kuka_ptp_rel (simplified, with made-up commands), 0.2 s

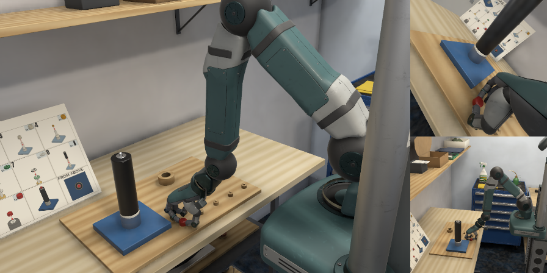R joints -18 37 138 -32 0, 449 144 9, 0 0 -100, 95 32 0, 8, tips 17 29 106, 18 62 108, 6 44 73. Torso joints 655. Base. Camera -250 625 665, 70 -57 -43, -65 -76 -5

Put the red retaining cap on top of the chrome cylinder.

PTP_REL {A1 -0.03, A2 -4.57, A3 1.31, A4 3.21, A5 0.02}
GRIP(0.0)
SET_thumb({thumb_x -0.1, thumb_y 2.8, thumb_z -0.5})
SET_index({index_x -0.1, index_y -1.9, index_z -0.5})
SET_middle({middle_x 0.0, middle_y 0.1, middle_z -1.7})
